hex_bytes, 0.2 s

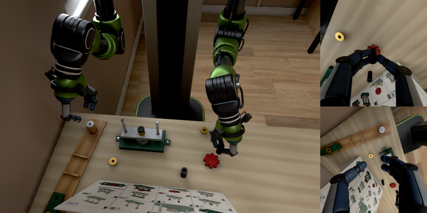R -237 542 386, 0 100 0, 47 0 88, 32, tips 0 -24 145, 12 24 146, -12 24 146. L 191 696 344, 0 100 0, 47 0 -88, 12, tips 0 14 145, 12 -14 146, -12 -15 147. Base. Camera 1542, -2 80 59, 100 2 0

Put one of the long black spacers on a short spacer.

800800800800800800BF880080080080080080080080080068568E6F080F803878FFF8007DA7ED8008267F080081B7F9800800800
